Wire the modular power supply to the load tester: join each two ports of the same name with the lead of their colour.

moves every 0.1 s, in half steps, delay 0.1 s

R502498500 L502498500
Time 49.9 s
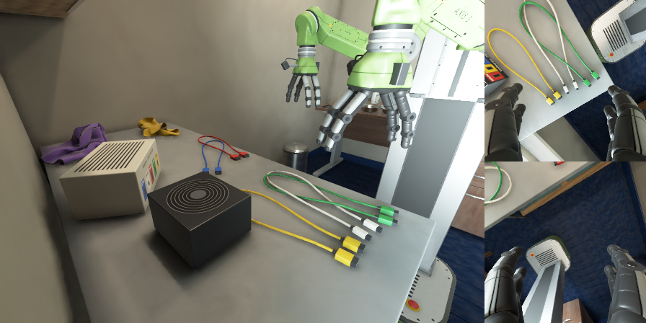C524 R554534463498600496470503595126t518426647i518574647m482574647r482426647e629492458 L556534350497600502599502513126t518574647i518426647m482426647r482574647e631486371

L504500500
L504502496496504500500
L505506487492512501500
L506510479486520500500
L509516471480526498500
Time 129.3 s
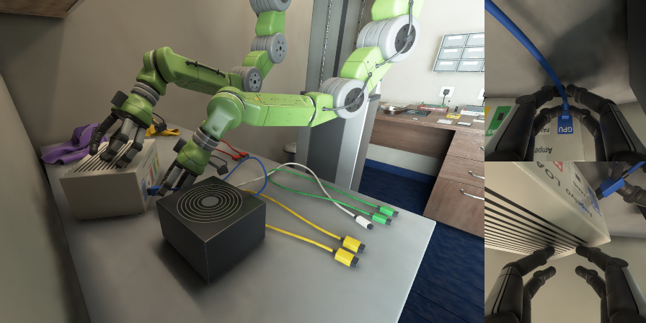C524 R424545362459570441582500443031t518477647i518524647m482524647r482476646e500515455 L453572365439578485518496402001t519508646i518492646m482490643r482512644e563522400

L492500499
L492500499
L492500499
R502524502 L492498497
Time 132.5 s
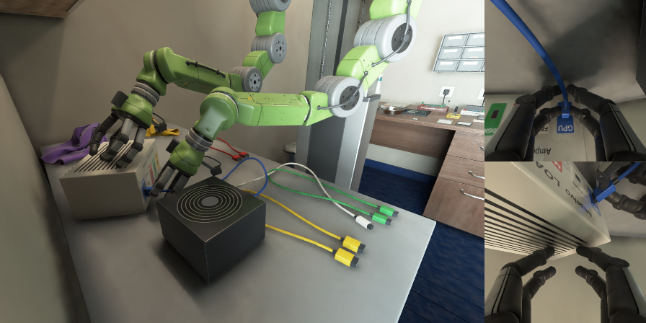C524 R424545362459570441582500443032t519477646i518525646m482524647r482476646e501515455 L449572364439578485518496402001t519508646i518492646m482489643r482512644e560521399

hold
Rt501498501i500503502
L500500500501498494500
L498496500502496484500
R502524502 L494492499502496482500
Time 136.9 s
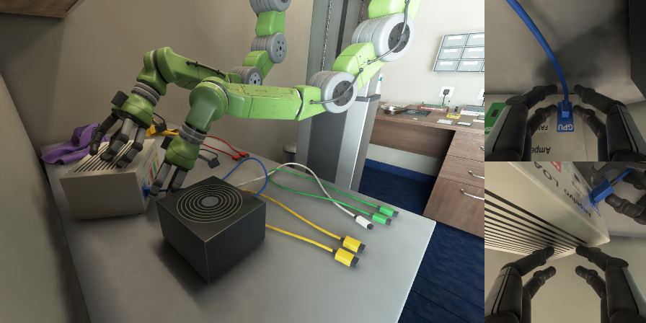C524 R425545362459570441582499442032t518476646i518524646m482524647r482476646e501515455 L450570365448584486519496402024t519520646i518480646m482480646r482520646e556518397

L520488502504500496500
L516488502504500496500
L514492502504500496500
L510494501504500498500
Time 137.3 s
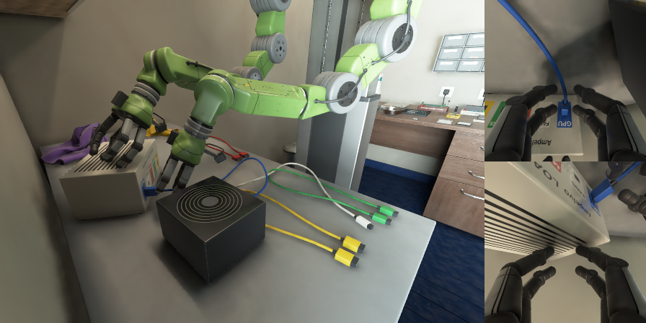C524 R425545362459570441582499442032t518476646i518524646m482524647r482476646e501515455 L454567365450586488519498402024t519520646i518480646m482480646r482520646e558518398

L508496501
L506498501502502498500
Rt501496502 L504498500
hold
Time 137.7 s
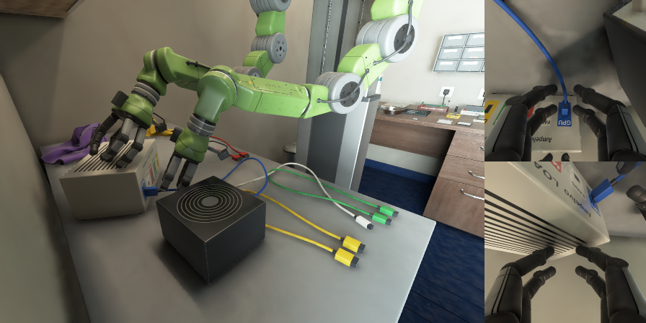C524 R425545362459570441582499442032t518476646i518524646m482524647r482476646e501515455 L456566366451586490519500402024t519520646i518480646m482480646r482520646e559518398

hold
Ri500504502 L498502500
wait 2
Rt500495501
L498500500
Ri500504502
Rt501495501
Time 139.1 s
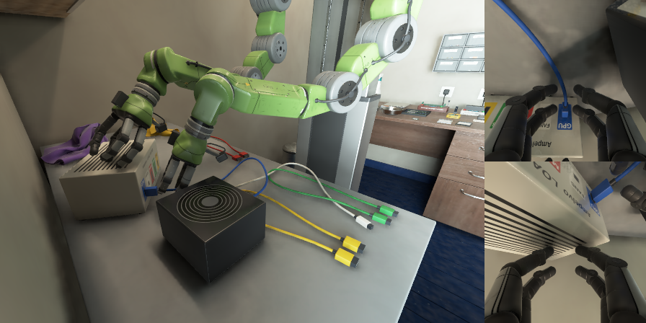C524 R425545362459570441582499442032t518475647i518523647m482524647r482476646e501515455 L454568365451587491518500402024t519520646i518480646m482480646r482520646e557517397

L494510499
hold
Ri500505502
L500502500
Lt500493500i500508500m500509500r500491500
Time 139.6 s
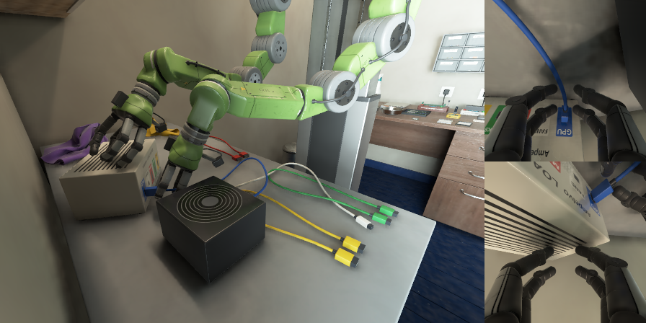C524 R425545362459570441582499443032t518476647i518524647m482524647r482476646e501515455 L453571365451587491518501402024t519520646i518480646m482480646r482520646e556517396

Rt501497501 Lt500488500i500509501m500518493r500482493
Li500510500m500518493r500482493
Lm500517492r500483492
Lm500517491r500483491
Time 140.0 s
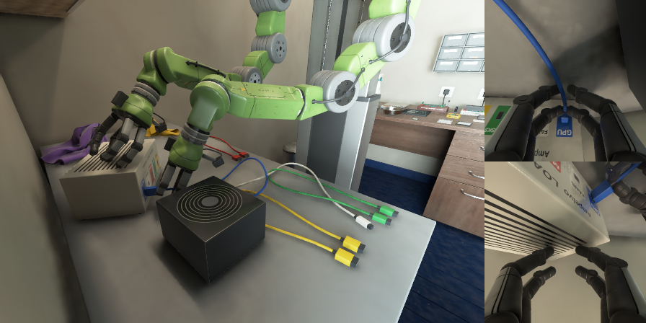C524 R425545362459570441582499443032t518476647i518524647m482524647r482476646e501515455 L453571365451587491518501402003t519509646i518489647m482491643r482510644e556517396

Ri500505501
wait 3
Rt502496501
hold
Ri500504502
hold
hold
L502498500
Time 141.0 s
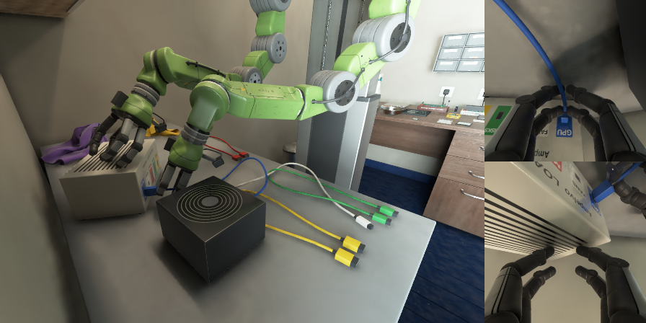C524 R424545362459570441582500442032t519476646i518525646m482524647r482476646e501515455 L453571365451587491518501402000t519508646i518491646m482491643r482509643e556517396

R502524502 L502496500
R504524504 L498496500
R506524503t501495501 L494498499
Ri500504502 L492496499
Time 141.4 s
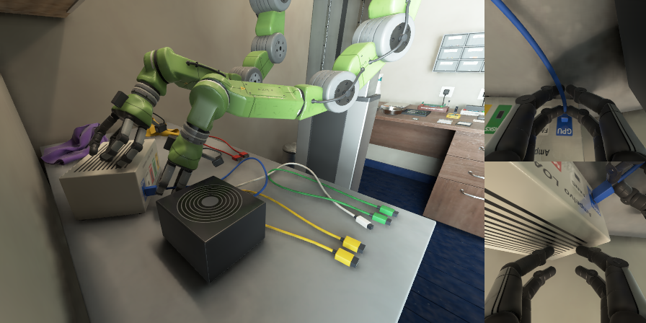C524 R425545362459570441582500442032t519476646i518524646m482524647r482476646e501515455 L453570365451587491518501402000t519508646i518491646m482491643r482509643e556517396

R507524505t501496501 L488494497
L486496498
Rt501498501 L484496498
Ri500507502 L484496498
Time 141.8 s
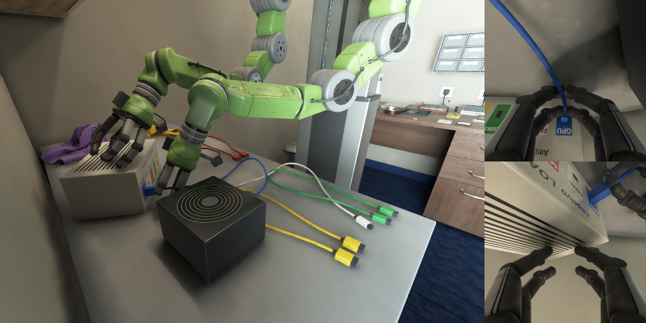C524 R425545362458569441582500442032t519474647i518522647m482524647r482476646e501515455 L452570365452587491518501402000t519508646i518491646m482491643r482509643e555516396

Rt501499501
hold
Rt501500501i500508502
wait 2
R502526504t501500500i500508501 L490494499
R500526504t501501500 L494494501
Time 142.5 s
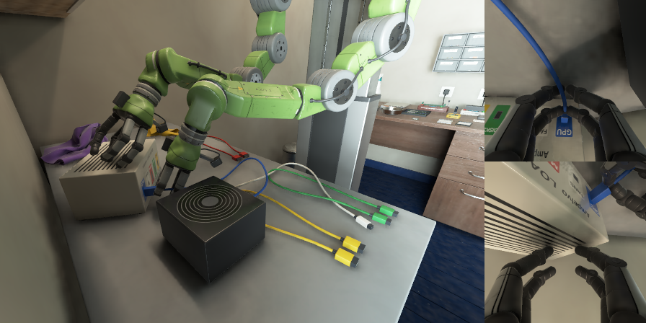C524 R425545362458569441582500442032t518475647i518523647m482524647r482476646e501515455 L452571365452587491518501402000t519508646i518491646m482491643r482509643e554516396

R498526502 L498496500
R498524502i500507502 L500498500
L500498500
hold
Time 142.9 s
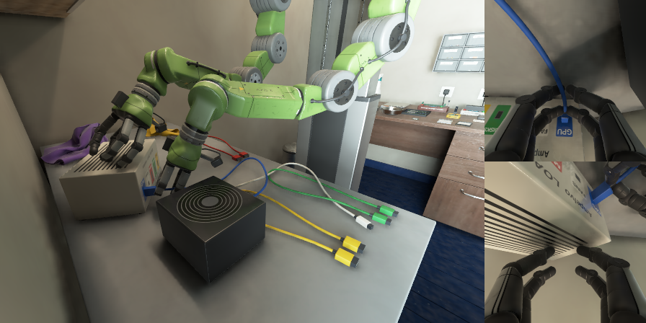C524 R424545362459570441582500442032t518477647i518526646m482524647r482476646e501515455 L452571365451587491518501402000t519508646i518491646m482491643r482509643e555517396

hold
Rt501497500i500504502 Lt500509500i500492500m500491504r500508504
Lt500511500i500489500m500487504r500513504
Ri500504502 Li500491500m500485504r500514504
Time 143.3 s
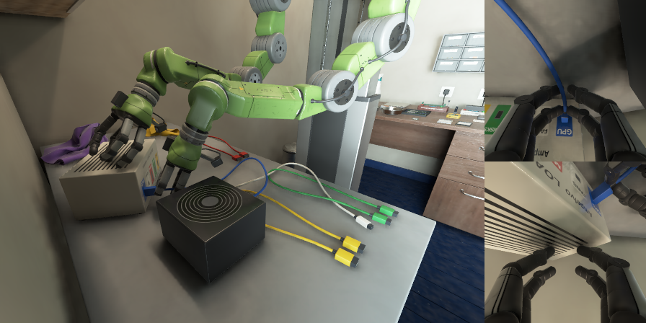C524 R424545362459570441582500442032t518477646i518525646m482524647r482476646e501515455 L452571365451587491518501402009t519513646i518488646m482488645r482512645e555517396

Rt501498501 Lm500492502r500508502
R500524502i500504502 Lm500499500r500501500
Lm500503499r500497499
R500516502 L504494500500498500500
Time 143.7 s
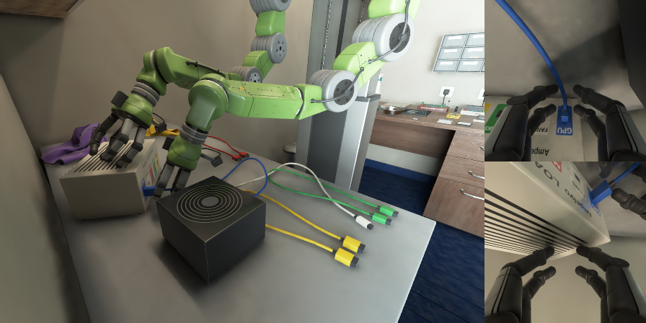C524 R424545362459570441582499443032t518476646i518525646m482524647r482476646e501515455 L452570365451587491518501402022t519519646i518481646m482478647r482521647e555517396

R500500502 L510482501
R502480514500502496500t501497501 L519466506504494500500
R504460536495504494500 L530448513508488497500e515504508
R505458564493504495500t499500500i500498499 L539446530511476495500e517504512
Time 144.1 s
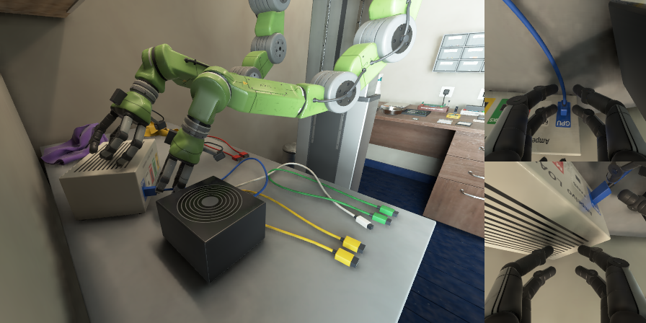C524 R424543364460571442581498442038t519474647i518528648m482524647r482476646e501515455 L454566365452587491522502402022t519519646i518481646m482480646r482519647e557517397

R508480590493504493500t499502499i500496498 L546460549517462490500
R507496602491504491500 L547478563521450488500
R504506606491506489500 L546492569523444487500
R502508606493506489500i500499500e533518549 L542498572523442487500
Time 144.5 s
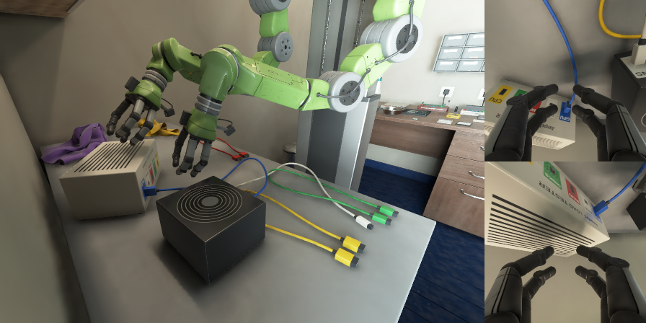C524 R425539383462569439579490439033t518476646i518525646m482524647r482476646e506517466 L464558376460591489550512414022t519519646i518481646m482480646r482519647e561518401

R503510604493504489500 L542502572523440487500
R505508604493504491500 L544504574521438488500
R506506606493506491500 L544504574519438486500
R506508608493506489500 L544504574517438486500
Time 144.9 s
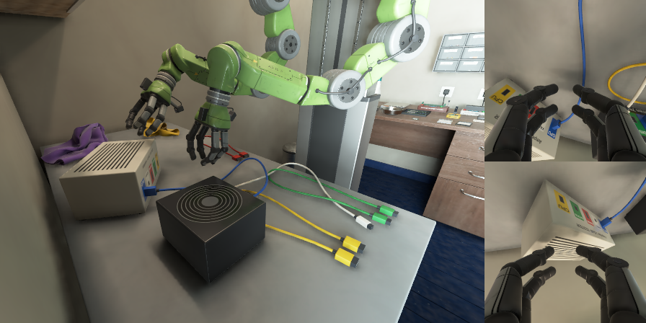C524 R426541405465569436576481437032t518476646i518524646m482524647r482476646e514520475 L473559391473596489583517446022t519519646i518481646m482480646r482519647e565517406

R506508606493506489500 L544502574515438486500
R506508606493504489500 L544504574513438487500
R505508604493504489500 L544504574509438487500
R504508606495506489500 L544504574507436487500
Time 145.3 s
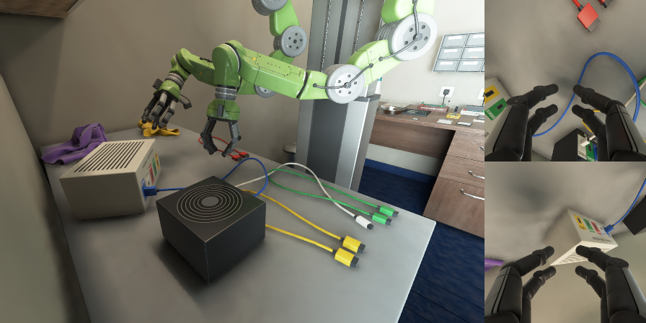C524 R427542427468567434571471436032t518476646i518524646m482524647r482476646e520520480 L482560407487598488599512489022t519519646i518481646m482480646r482519647e566514410

R504506606495506490500 L544504572505438487500
R505506600495504490500 L539504566505440489500
R506508590495504490500 L537506560503446490500
R505506578495504490500 L532510551501454490500
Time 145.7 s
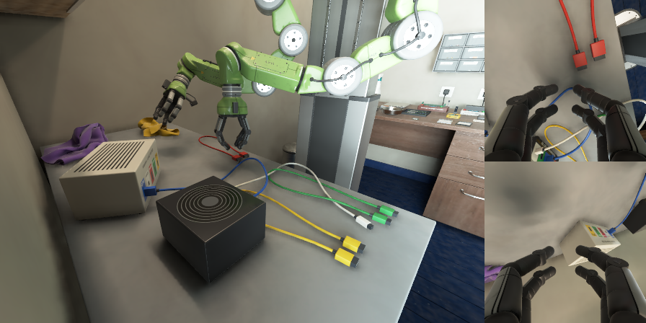C524 R427544449470567432566463435032t518476646i518524646m482524647r482476646e521519481 L491560421500599488594504533022t519519646i518481646m482480646r482519647e566509414

R503504566495502492500 L524514538499462492500
R503502550497502494500 L517518522500472496500
R504500534 L509522511500484498500
R504500520 L504518504500492498500
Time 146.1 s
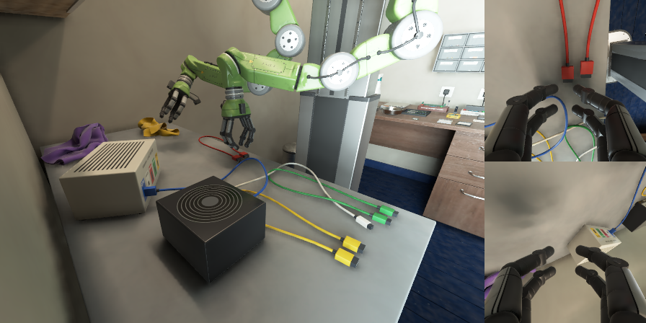C524 R427545462472566430563457435032t518476646i518524646m482524647r482476646e518518482 L495564428507599488583500556022t519519646i518481646m482480646r482519647e565507416

L502508500
R502498502
hold
hold
hold
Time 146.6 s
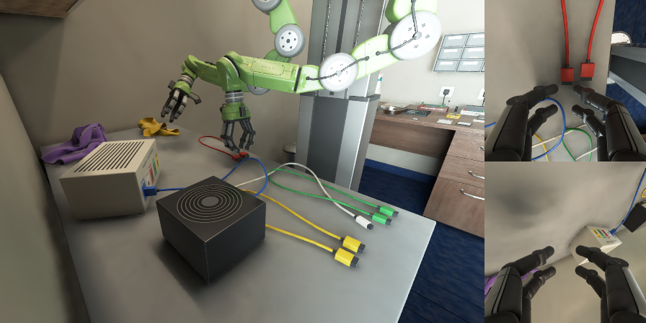C524 R428545463472566430563458435032t518476646i518524646m482524647r482476646e517518483 L495566429508599488582500558022t519519646i518481646m482480646r482519647e565507417

L504498500
L506496499
hold
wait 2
L509500513500498500500t500506500i500494500m500495500r500506500
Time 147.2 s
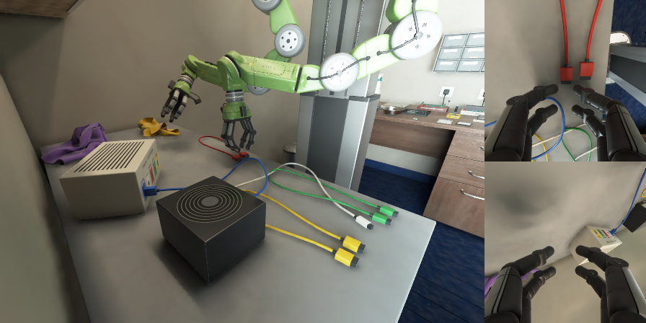C524 R428545463472566430563458435032t518476646i518524646m482524647r482476646e517518483 L496565429508599489582500558022t519519646i518481646m482480646r482519647e565507416

L519500526500496500500t500507500i500493500m500494500
L526500533500496500500e515504504
L528500533500496500500e515506504
L523498528r500501500
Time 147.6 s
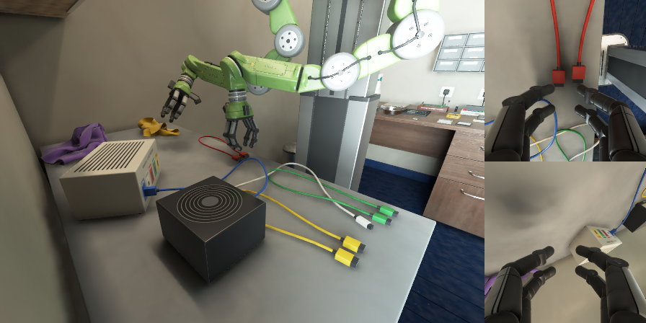C524 R427545463472566430563458435032t518476646i518524646m482524647r482476646e517518483 L499566433508599489581500559034t519525646i518475647m482475647r482524647e567507417

L514498519502498500500
L509500509
hold
hold
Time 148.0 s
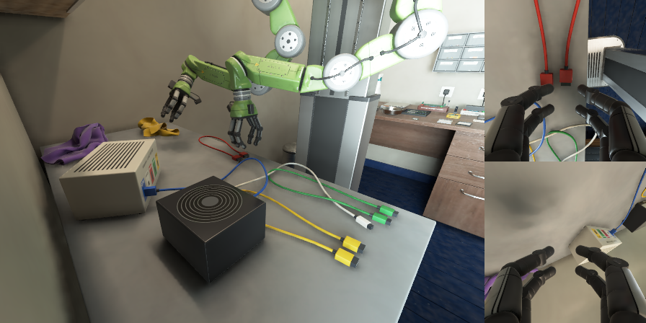C524 R428545463472566430563458435032t518476646i518524646m482524647r482476646e517518483 L502565437509599489580500560035t519526646i518474647m482475647r482525647e569507418

hold
L502516500t500499500i500502500m500502500r500497500
L504534500498500502500t500493498i500510497m500510497r500489497
L504544500t500498499i500503499m500503499r500497499
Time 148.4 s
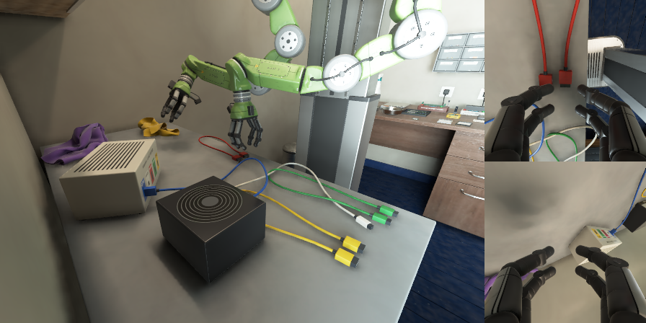C524 R428545463472566430563458435032t518476646i518524646m482524647r482476646e517518483 L502568437509599489580500560034t519525646i518475646m482476646r482524647e569508418

L504542500t500493498i500510497m500510497r500490497
L502532500t500502502i500496502m500496502r500505502
L502522500
Lm500494502r500507502
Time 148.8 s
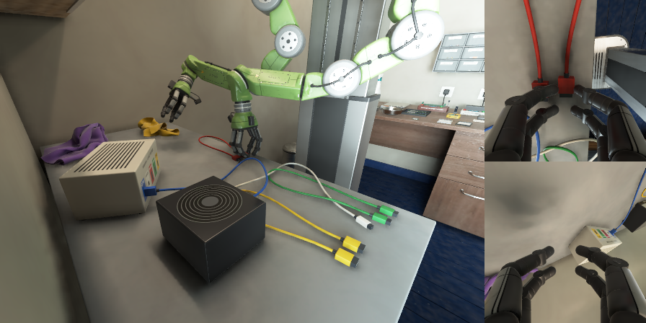C524 R428545463472566430563458435032t518476646i518524646m482524647r482476646e517518483 L502576438508599489580500560025t519521646i518480645m482481646r482519646e569511418

Li500496501
Lt500502500i500496501
Lt500503501
Li500496501
Rt500502500i500497500m500498500r500502500 Lt500499501i500501501m500503500r500497500
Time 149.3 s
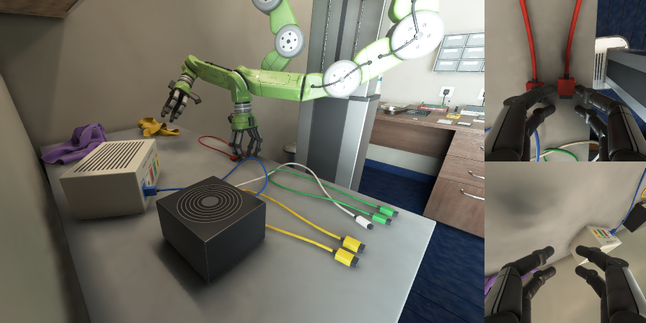C524 R428545463472566430563458435032t518476646i518524646m482524647r482476646e517518483 L502576438508599489580501560028t518522646i518478646m482477647r482524647e569511418

Rt500505499i500493498m500493498r500507498 Lt500496501i500504501m500505500r500494500
Rt500501500i500498500m500498500r500501500 Lt500495500i500505500m500505500
Rt500505499i500492498m500492498r500507498 Lt500494500i500506500m500505500r500494500
Rt500499501i500502501m500502501r500498501 Lt500494500i500506500m500505500r500494500
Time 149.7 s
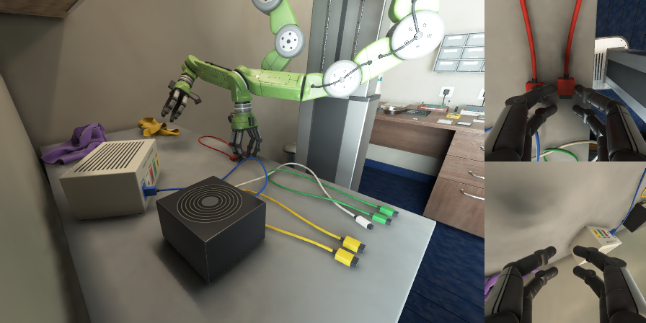C524 R428545463472566430563458435025t518479646i518520646m482520646r482480645e517518483 L502576438507599489580501560025t518520647i518480647m482481647r482519647e569511418

Lt500499500i500501500m500505500r500494500
Lm500505500r500494500
Lm500505500r500494500
Lm500505500r500494500
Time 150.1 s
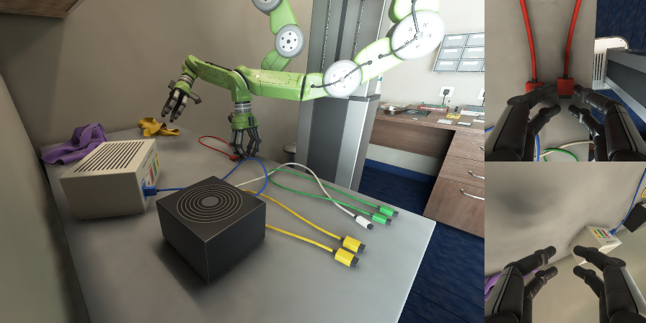C524 R428545463472566430563458435026t518479647i518521646m482521646r482479646e517518483 L502576438507599489580501560023t518519647i518481647m482486647r482512647e569511418

Lm500505500r500494500
Lm500505500
Lt500498499i500502499r500498499
Lt500486494i500520492m500517491r500482490
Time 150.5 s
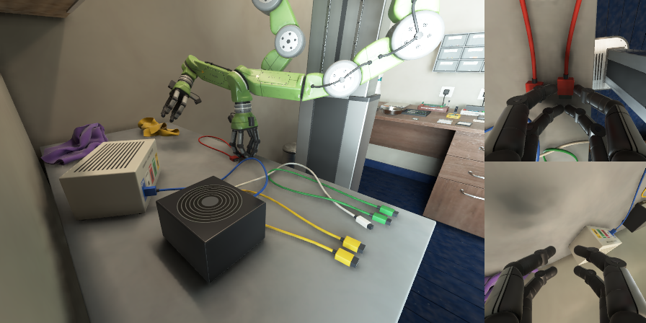C524 R428545463472566430563458435027t518478647i518521646m482521647r482479646e517518483 L502576438507599489580501560023t518519647i518481647m482492647r482506647e569511418

Lt500474487i500536480m500533477r500466476
R502496498500500498500 Lt500466480i500546469m500542465r500458464
R507488487498498496500 L504492498t500467481i500545470m500540467r500459465
R513478474497494494500 L504478496500502502500r500459467
